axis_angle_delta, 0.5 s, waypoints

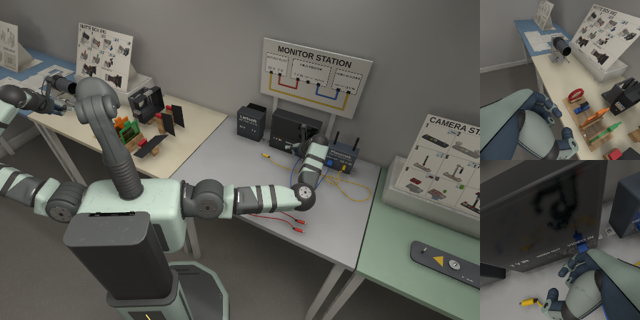R 465 -544 94, 50 72 -47, 40 -68 -61, 13, tips 14 22 90, 14 57 92, 5 36 62, -9 34 55. L 472 332 315, 44 -60 -67, -54 -77 33, 11, tips 15 -23 91, 15 -56 92, 5 -37 62, -8 -33 56. Base. Camera -449 -289 955, 70 -3 -71, -3 -100 1

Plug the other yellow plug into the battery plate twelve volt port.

right position: 1.8 5.6 -1.6; rotation: -0.76 -0.24 0.60 34.2; gripper: 1.3; thumb: 0.0 -0.1 0.0; index: 0.0 0.0 0.0; middle: 0.0 0.0 -0.1; ring: 0.0 0.0 0.0
left position: 0.0 0.0 0.0; gripper: 1.1; thumb: 0.0 0.0 0.0; index: 0.0 0.0 0.0; middle: 0.0 0.1 0.0; ring: 0.0 0.0 0.0
base: 0.0 0.0 0.0
